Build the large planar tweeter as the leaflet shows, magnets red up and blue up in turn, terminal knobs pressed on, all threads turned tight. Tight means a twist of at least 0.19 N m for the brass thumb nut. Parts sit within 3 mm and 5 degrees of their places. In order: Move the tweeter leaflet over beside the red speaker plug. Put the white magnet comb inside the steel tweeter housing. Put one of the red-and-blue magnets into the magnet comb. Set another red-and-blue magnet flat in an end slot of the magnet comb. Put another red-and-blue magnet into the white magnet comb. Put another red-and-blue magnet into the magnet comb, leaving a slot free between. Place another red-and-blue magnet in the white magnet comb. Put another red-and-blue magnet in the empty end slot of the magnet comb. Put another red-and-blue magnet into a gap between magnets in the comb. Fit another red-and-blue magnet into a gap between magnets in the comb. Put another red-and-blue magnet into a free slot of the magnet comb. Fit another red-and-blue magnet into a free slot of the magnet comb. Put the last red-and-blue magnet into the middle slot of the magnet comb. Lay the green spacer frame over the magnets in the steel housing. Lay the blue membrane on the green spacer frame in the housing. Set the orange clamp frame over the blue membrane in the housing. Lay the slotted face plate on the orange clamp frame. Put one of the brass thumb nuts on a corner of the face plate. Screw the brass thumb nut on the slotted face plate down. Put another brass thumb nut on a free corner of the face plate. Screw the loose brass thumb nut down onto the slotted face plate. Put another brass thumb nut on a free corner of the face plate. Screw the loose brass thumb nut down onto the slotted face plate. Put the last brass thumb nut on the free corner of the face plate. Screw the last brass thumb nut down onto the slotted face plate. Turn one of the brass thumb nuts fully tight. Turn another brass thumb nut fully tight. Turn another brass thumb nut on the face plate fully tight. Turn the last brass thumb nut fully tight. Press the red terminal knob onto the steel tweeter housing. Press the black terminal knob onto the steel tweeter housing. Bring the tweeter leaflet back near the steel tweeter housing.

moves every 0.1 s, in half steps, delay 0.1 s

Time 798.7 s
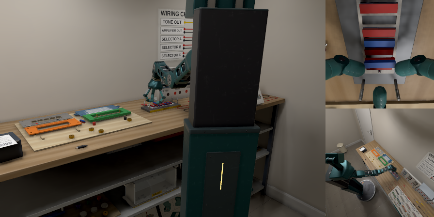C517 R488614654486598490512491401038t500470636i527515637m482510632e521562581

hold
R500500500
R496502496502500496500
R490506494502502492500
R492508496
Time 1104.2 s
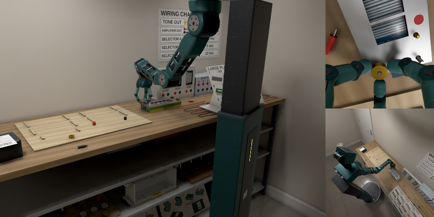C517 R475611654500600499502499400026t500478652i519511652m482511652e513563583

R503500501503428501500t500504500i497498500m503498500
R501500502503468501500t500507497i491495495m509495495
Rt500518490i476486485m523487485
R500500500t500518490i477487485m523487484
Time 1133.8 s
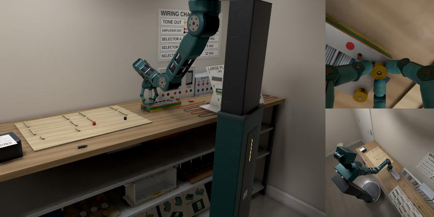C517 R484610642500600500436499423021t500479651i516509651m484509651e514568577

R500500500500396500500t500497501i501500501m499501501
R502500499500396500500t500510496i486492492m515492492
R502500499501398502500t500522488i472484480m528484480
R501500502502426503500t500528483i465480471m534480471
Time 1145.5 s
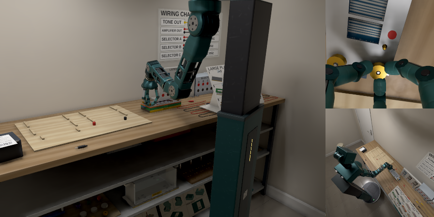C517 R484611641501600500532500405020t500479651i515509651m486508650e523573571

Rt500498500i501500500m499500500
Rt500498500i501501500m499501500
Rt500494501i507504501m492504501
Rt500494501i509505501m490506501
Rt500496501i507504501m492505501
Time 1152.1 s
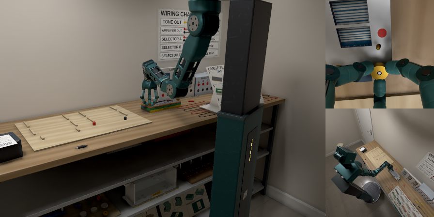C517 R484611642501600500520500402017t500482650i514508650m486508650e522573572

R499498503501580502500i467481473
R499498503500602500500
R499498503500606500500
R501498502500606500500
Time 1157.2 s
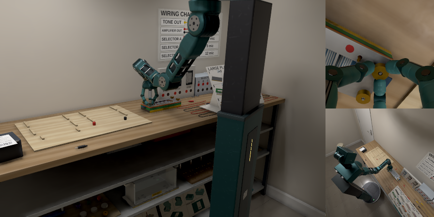C517 R484611642500600501410500456020t500482652i516510652m485509652e509562583

R499500498500420500500t500498499i502501499m499501499
R501500497500398500500t500498500i502501500m498501500
R501500497500394500500t500498500i502501500m498501500
R500500500500396500500i501500500
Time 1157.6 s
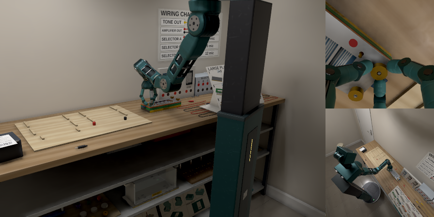C517 R484611642500600500440500420024t500479652i518511651m483510651e513567577

R501500502500396500500i497498501m502499501
R501500502501396502500i497498501
R500500500501436502500i497498501m503498501
R502500499501518502500t500506498i492496496m507496497
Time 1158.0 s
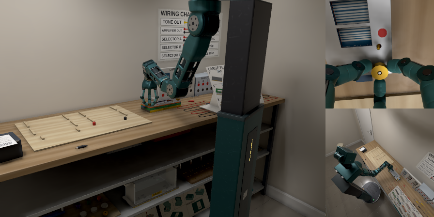C517 R484611642500600500520500402024t500478652i518510653m484509652e522573572

R500500500500580500500t500518492i479488486m519489487
R498500501500602500500t500527485i469482475m530482475
R499498503500606500500t500526484m530483475
R499496503500606500500t500528483i469482475m531482474
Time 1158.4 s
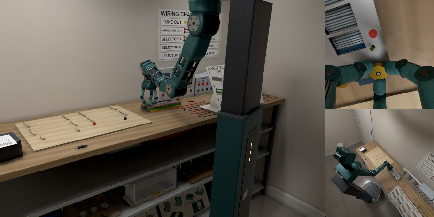C517 R484611642499600500465499406017t500481651i514508650m487508650e516569575

R499496503500604500500t500516492i481489488m519489488
R501496502499604498500t500501500i498499500m502499500
R501496502501566497500t500499500i501500500m499500500
R501498502499484498500t500498500i501501500m499501500
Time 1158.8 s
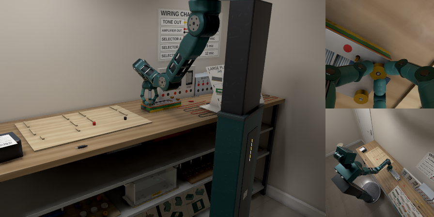C517 R484611642499600500411500455019t500480652i515509651m485508652e509562583

R502498499499422498500i501500499
R503498498500398500500
R502500499500396500500
R503502501500396500500m500500499
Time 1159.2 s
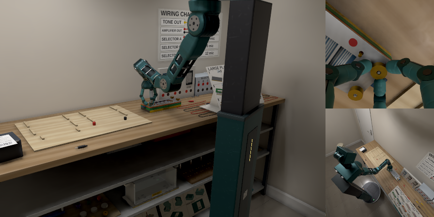C517 R484610642500600500448500415023t500478652i517510651m484509651e515569576

R500502500500396500500t500503501i499499502m498501501
R500500500501396502500i503502501
R501500502501436502500t500499501i501501501
R503500501500518500500t500509495i487492493m513492493
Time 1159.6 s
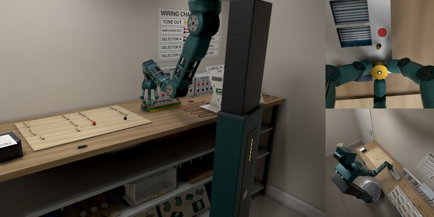C517 R484610642500600500520500402024t500480653i518510652m482510652e522573572

R500500500500580500500t500523487i470483480m529483480
R497500499500602500500t500531480i464479470m538478469
R499498498500604500500m536479470
R500498500500604500500
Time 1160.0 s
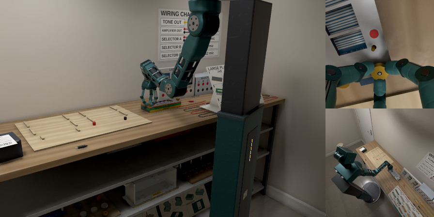C517 R484611642500600500465500406017t500483651i515509651m486508650e516569575

R502498499500606500500t500517491i478487486m521488486
R501498497499606498500t500501499i497499499m502499499
R499498498499564498500t500499500i501500500m499500500
R499498498499482498500t500499500i501501500m499500500
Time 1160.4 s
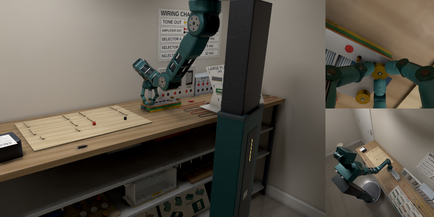C517 R484611642500600500410500456020t500481651i516509651m485509651e509562583

R499500498500420500500t500499500i501501500
R501500497500398500500
R502500499500394500500m500500499
R501500502501396502500
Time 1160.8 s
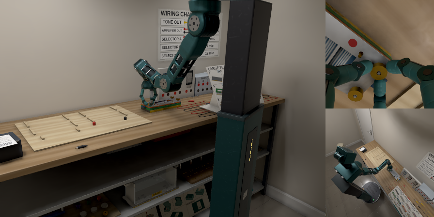C517 R484611642500600499448499415023t500479651i517510651m484509651e515569576

R500500500501396502500t500498501i498499501m498501501
R502500499503396501500t500508497i489494495m511494495
R501500502503436501500t500521490i474485483m525485484
R501498502501518502500t500530481i464479469m535480471
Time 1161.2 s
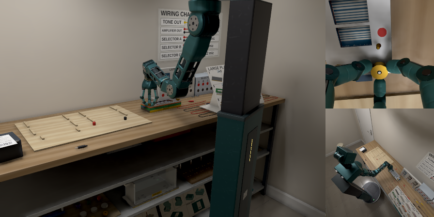C517 R484611642500600500520500402019t500480651i515509651m486508650e522573572

R499498503500580500500m532481473
R499498503500602500500t500527483i469482474m530483475
R499498503500606500500
R501498502500606500500t500528482i468481472m531482473
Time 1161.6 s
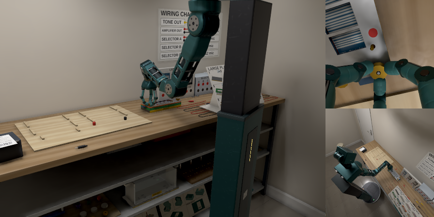C517 R484611642499600500465500406016t500481651i514508650m488507650e516569575

R501498502499606498500t500517492i480488487m519489488
R501498502499606498500t500502499i498499499m502499499
R503496501501564497500t500499500i501500500m499500500
R503498501499482498500t500499500i501501500
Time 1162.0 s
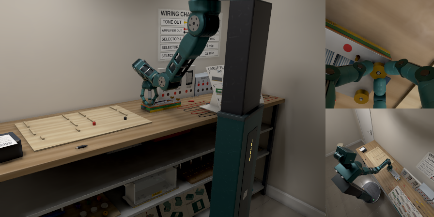C517 R484611642499600500413499450018t500480651i514508651m487508650e510563582

R502498499498420501500m500500499
R503498498500398500500
R502500499502396499500i498499499
R500502500500396500500t500501499m502499499
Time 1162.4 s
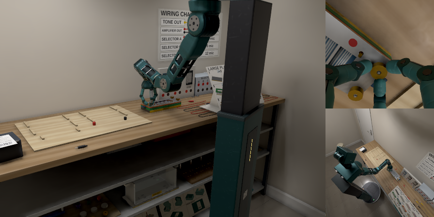C517 R484610642500600500447500415023t500479651i517510651m484509650e515569576

R500502500501394502500t500502501i502501501m497502502
R501500502501394502500
R501498502501416502500t500501500i496498499m502499500
R500500500501458502500t500514493i480488489m519489489
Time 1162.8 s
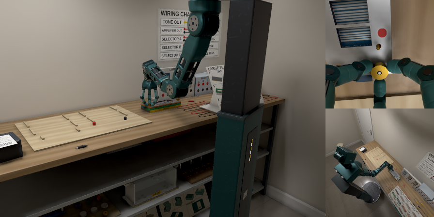C517 R484611642501600500522500402024t500480652i518510652m482510652e523573572

Rt500526484i466480475m534481475
R500500500t500523487i470482478m530483479
R500498500500500500500t500519490i473484481m525486483
hold
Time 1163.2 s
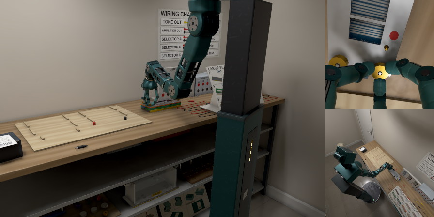C517 R484611642500600500532500405017t500483650i515509651m486508650e523573572

Rt500518490
hold
hold
R502498499
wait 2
R502498499500544500500
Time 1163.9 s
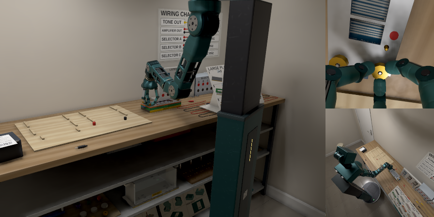C517 R484611642500600500532500405017t500483650i515509651m486508650e523573572

R502498499500586500500
R502498499500602500500t500521488i469482477m528484480
R502498499500606500500t500524486i466480473m531483476
R502498499500606500500t500527483i464479469m534481472
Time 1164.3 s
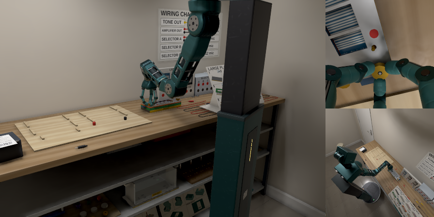C517 R484611642499600500463500407017t500483650i515509651m486508650e517570575

R502498499499604498500t500521488i471483478m527485480
R501498497499604498500t500507497i489494495m510494495
R501498497501590497500t500499500i500500501m499500500
R501498497500518500500t500498500i501501500
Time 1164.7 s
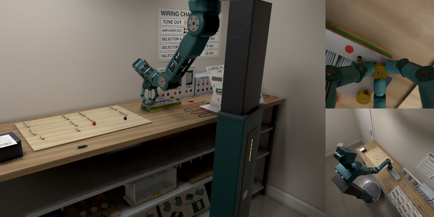C517 R484611642500600500410500457019t500482651i516509652m485509651e509562583

R501498497500438500500m499500500
R501498497500402500500i500500499
R500498500500394500500
R501500502500394500500m501500499
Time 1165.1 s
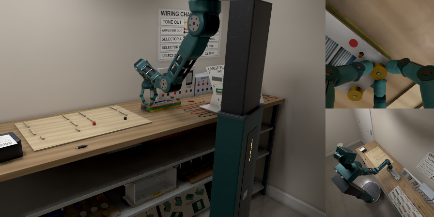C517 R484610642500600499449499414022t500480651i517510651m483510651e515568576

R500502500501396502500
R500502500501396502500
R500500500501404502500t500496501i502501501m498501501
R500500500503440501500t500508497i487493494m512493495
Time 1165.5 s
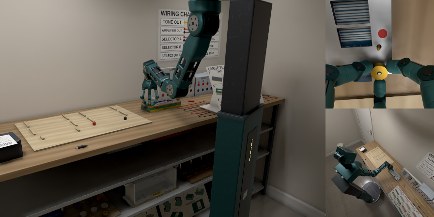C517 R484611642500600499523499403023t500479651i517510651m483510651e522573572

R501500502501478502500t500521489i473484482m526485483
Rt500529482i465480470m535480471
Rt500527483i466480471m533481472
Rt500526484
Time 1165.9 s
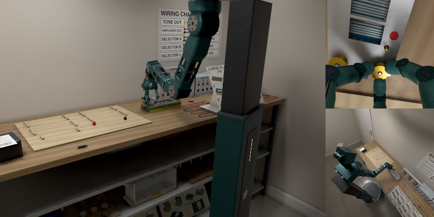C517 R484611642500600500533500405017t500483649i515509650m486508650e523573572

Rm532482473
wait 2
R502498499500530500500
R502498499500558500500
R502498499500568500500
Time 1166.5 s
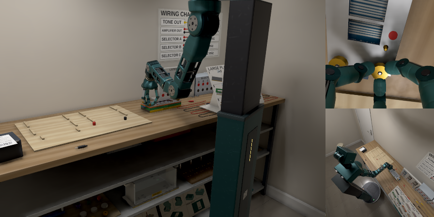C517 R484611642500600500518500402017t500483650i515509650m486508650e522572572

R502498499502570499500
R502498499502570499500
R502498499500570500500
R502498499500570500500
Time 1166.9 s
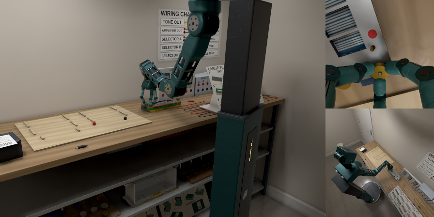C517 R484611642500600501466500406017t500483650i515509650m486508650e516569575

R502498499500568500500
R502498499499568498500
R502498499499568498500
R502498499500568500500t500525485m533483473
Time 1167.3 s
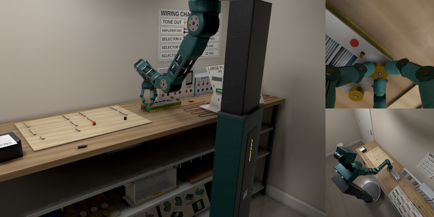C517 R484611642500600500424500435017t500483650i515509650m486508650e511564581

R502498499500564500500m533483473
R502498499500540500500i465481471m533483473
R502498499500514500500m533483473
Rm533483473
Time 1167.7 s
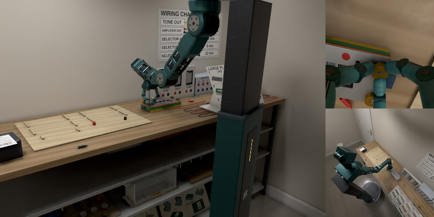C517 R484611642500600501405500468017t500483650i515509650m486508650e508560585

Rm533483473
Rt500519489i472484479m526486481
Rt500507497i489494495m510495495
Rt500499500i500500501m500500501
Rt500499500i501500500m499500500
Rt500499499i501501499m499500499
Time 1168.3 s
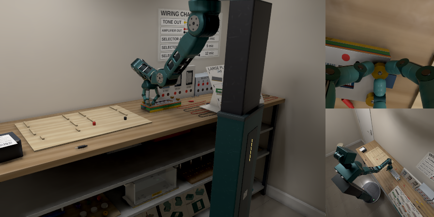C517 R484611642500600500405500468020t500481650i516509652m484509651e508560585

Rt500499500i501501499m499500499
Rt500499500
hold
R499500498500492500500t500496503i503502502m497502502
R499498498500456500500t500498501i499499500m501499500
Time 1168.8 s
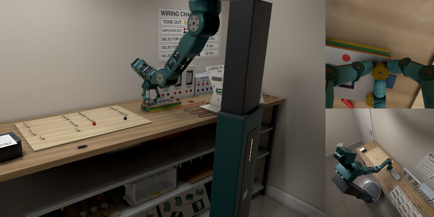C517 R484611642500600500406500467024t500480650i518510651m483510651e508561584

R499498498498418501500t500504499i492496497m507496497
R502498499500400500500t500499501i502501501m498501501
R502500499501396502500
R501500502501396502500i505503502m494503502
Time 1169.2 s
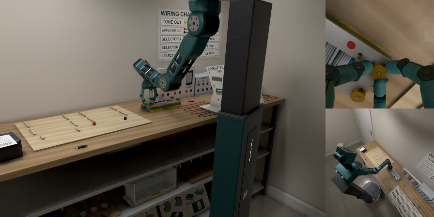C517 R484610642500600500441500419024t500478652i518510651m483510651e515568576

R501500502500396500500i502501501m497502501
R503502501502396499500m499500500
R502502499503404501500t500503500i497498500m503499500
R500500500501440502500t500506500i495497500m504497500
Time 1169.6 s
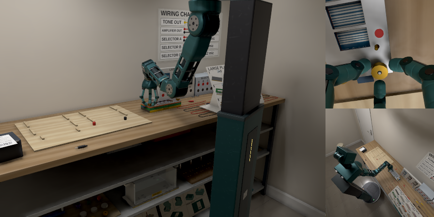C517 R484611642501600500515500401031t500477653i521512653m479512653e522573572

Ri495497500
Rt500506500i495497500m505497500
Rt500500499i498499500m505497500
R502502499500500500500t500503498i497498498m502499499
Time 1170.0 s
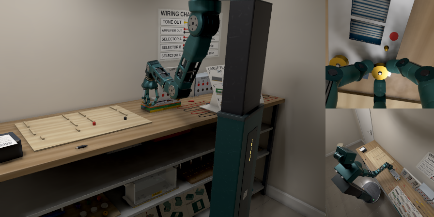C517 R484610642500600500532500405021t500482653i517510654m484510653e523573572

Rt500514493i482490490m515491491
Rt500523488i473484481m525485482
R500500500t500525486i471483479m527484480
Rm527484480
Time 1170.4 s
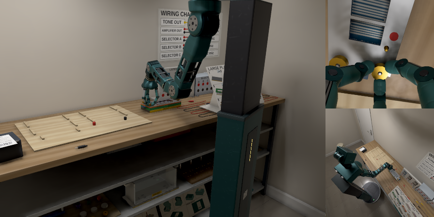C517 R484611642500600500533500405018t500483652i515509652m485509652e523573572

Ri471483479
Rt500523487
Rt500525486i469482477m529483479
R502498499500506500500t500524487i471483479m527484480
R502500499500530500500t500523487m527484481
R501500497500554500500t500525486i470482477m529483479
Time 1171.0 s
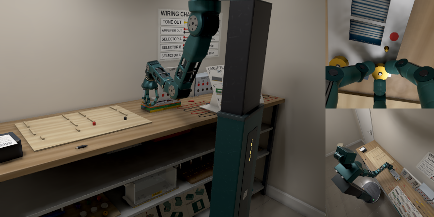C517 R484611642500600500528500404017t500483652i515509652m485509652e523573572

R501498497500566500500t500524486i470482478m528484479
R501500497500570500500t500525486i470482477m529483479
R501500497500570500500t500528483i467480473m532481474
R501498497500570500500t500530481i464479469m535480471
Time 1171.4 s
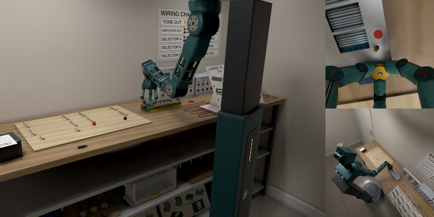C517 R484611642500600501479501402017t500483652i515508652m485509652e518571574

R499498498499568498500t500531479i462478467m537479468
R499498498497568499500i463478467
R499498498500570500500t500531480
R499498498500570500500
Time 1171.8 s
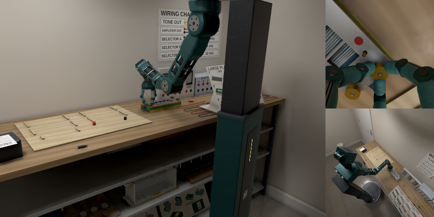C517 R484611642500600500433500426017t500484651i514508652m485509652e512566579

R499498498500568500500
R499498498500564500500
R499498498500540500500
hold
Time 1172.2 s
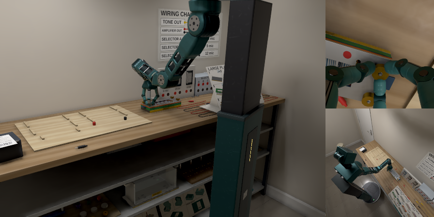C517 R484611642500600501406500466017t500484651i514508652m485509652e508561584

hold
hold
Rt500524486i470482477m530483478
Rt500509496i489493494m511494494
Rt500499500i500500501m500500501
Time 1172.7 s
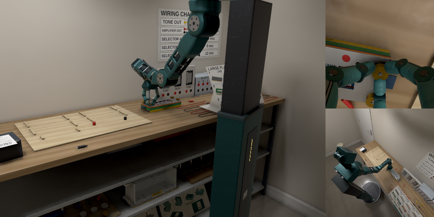C517 R484611642500600500405500468017t500483652i515509652m485509652e508560584

Rt500499500i501500500m499500500
Rt500499499i501501499m499501499
Rt500499499i501501499m499501499
Rt500498499i503502499m498501499
Rt500498500i502501500m498501500
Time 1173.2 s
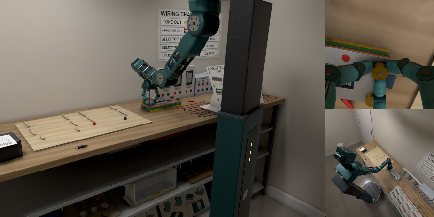C517 R484611642500600501405500467024t500480652i517510652m482510652e508560584

R500500500500494500500
R500498500500458500500i501501500
R500498500500418500500t500499501m499501501
R502500499500398500500t500498501
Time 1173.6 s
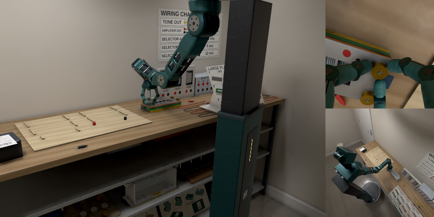C517 R484610642500600500420500440027t500478652i519511652m481511652e511564580

R502500499500396500500i501501501
R502500499500396500500
R500500500500396500500
R501502502501398502500
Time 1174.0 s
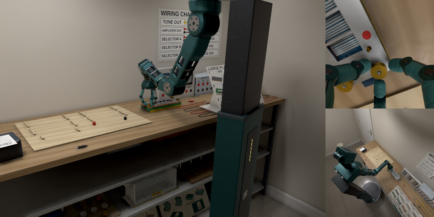C517 R484610642500600499487499401030t500477653i520512653m480512653e519571573

R501502502503404501500t500503500i497498500m503498500
R503500501503440501500t500505500i495497500m505497500
Rt500505500i495497500
Rt500505500i495497500m505497500
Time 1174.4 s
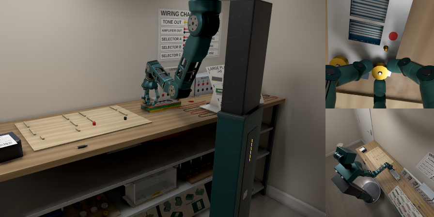C517 R484610642500600501532501405022t500480653i517510653m483510653e523573572

R500502500500500500500t500505498i493496497m507496497
Rt500516492i480489488m520488488
Rt500524485i470482477m530482477
Rt500525485i469482476m531482476
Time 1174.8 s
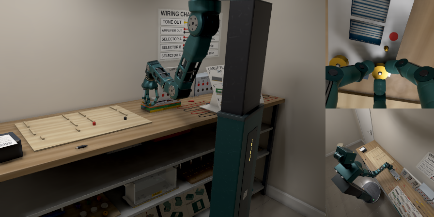C517 R484611642500600501532501405018t500483652i515509652m485509652e523573572

Rt500521488i473484480m527484480
Ri472484480m528484480
hold
Rt500521488
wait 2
R501500497498528501500
R501500497498558501500
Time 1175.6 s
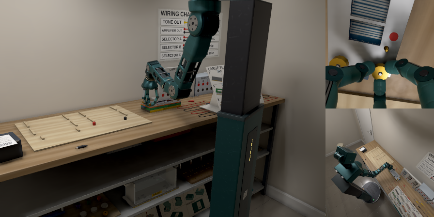C517 R484611642500600501530501405017t500483652i515509652m485509652e523573572

R501500497499570498500t500524486i469482476m531482476
R501498497499570498500t500527483i466481472m534480472
R501500497500570500500t500530480i463479467m537479467
R499498498500570500500i463479468
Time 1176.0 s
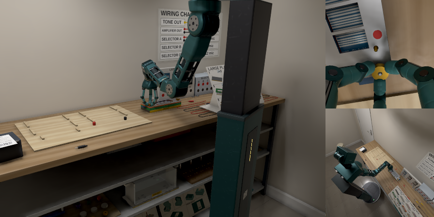C517 R484611642500600500486500401017t500483652i514508652m485509652e519571573

R499498498500570500500t500529481
R499498498499570498500i464480468
R499498498499570498500
R497498499502570499500t500527483i466481472m536480470
